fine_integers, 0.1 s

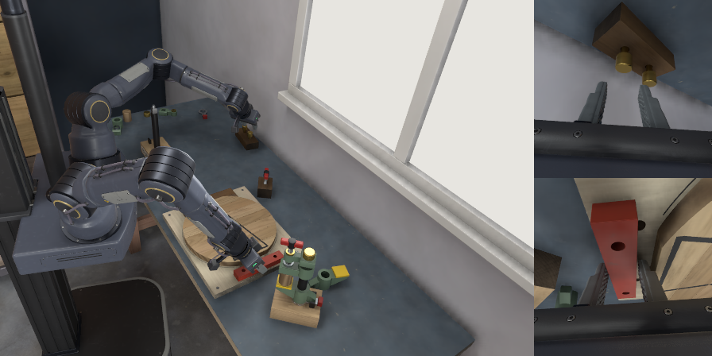R 515 -293 37, 51 16 -84, -30 95 0, 36. L 651 385 103, 39 47 -79, -77 64 0, 38. Base. Camera 229 -1083 1020, 26 74 -61, 96 -27 9
51480,-29313,3700,-3916,25512,1124,3624,65144,38528,10271,-10675,22878,3612,3772,0,0,0

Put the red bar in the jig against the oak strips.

51486,-29318,4869,-3916,25510,1125,3624,65148,38525,10280,-10680,22881,3603,3772,15,4,-2
